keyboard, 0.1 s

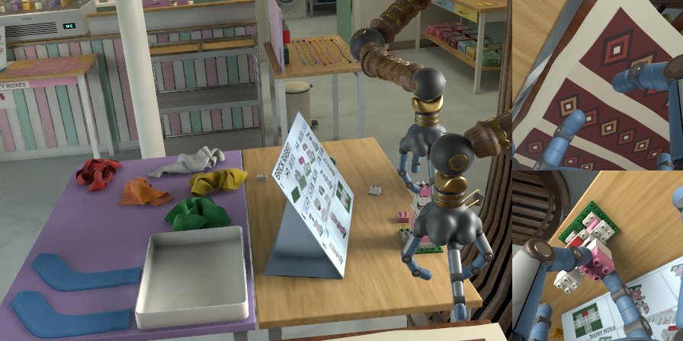R 393 718 1421, 1 100 0, -100 1 2, 25, tips 0 -23 177, 115 0 177, 0 21 178, -116 0 177. L 342 752 1056, 0 100 0, 100 0 -9, 53, tips 0 36 166, 146 0 158, 0 -36 166, -146 0 158. Base. Camera 909, -3 41 91, 100 8 0

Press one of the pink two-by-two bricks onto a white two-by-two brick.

R> x15
